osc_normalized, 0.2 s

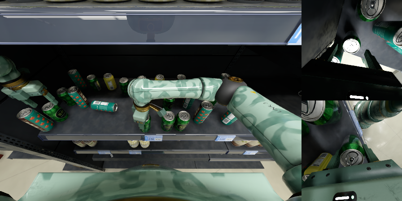R 332 32 79, 0 0 -100, -96 26 0, 66. L 392 519 139, 0 0 -100, 17 -98 0, 83. Base. Head 0 50. Camera 88 0 524, 64 0 -77, 0 -100 0

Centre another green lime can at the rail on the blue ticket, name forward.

[0.001, -0.016, 0.101, -0.001, 0.002, 0.071, 0.00, 0.000, 0.000, 0.000, 0.000, 0.000, 0.000, -0.52, 0.000, 0.000, 0.000, 0.000, 0.000]
